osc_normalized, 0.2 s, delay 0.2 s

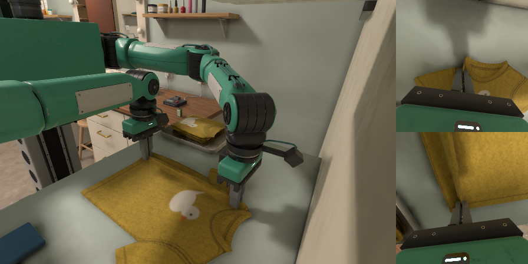R 444 59 23, 0 0 -100, -4 -100 0, 3. L 738 48 22, 1 1 -100, -5 -100 -1, 4. Base. Camera 852 -294 360, -49 75 -44, 83 56 3

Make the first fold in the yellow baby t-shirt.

[-0.004, -0.023, 0.085, 0.000, 0.000, 0.000, 0.96, 0.004, -0.023, 0.086, 0.000, 0.000, 0.000, 0.99, 0.000, 0.000, 0.000]
